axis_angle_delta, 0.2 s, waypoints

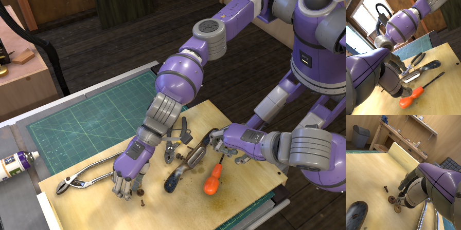R 774 91 902, 27 9 -96, 91 30 29, 17, tips 15 30 124, 24 63 126, 7 62 126, -10 40 66. L 539 174 989, 10 -26 -96, -34 90 -28, 46, tips 15 -16 124, 24 -77 126, 6 -77 125, -10 -40 66. Camera 892 459 1618, -37 -55 -75, -84 55 1

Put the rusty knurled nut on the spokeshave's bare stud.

right position: 0.0 0.0 0.0; rotation: 0.18 -0.98 0.05 0.1; gripper: 0.7; thumb: 0.0 0.4 0.0; index: 0.0 -0.7 0.0; middle: 0.0 -0.6 0.0; ring: 0.0 -0.1 0.0
left position: 0.0 0.0 0.0; thumb: 0.0 0.0 0.0; middle: 0.0 0.0 0.0; ring: 0.0 0.0 -0.1
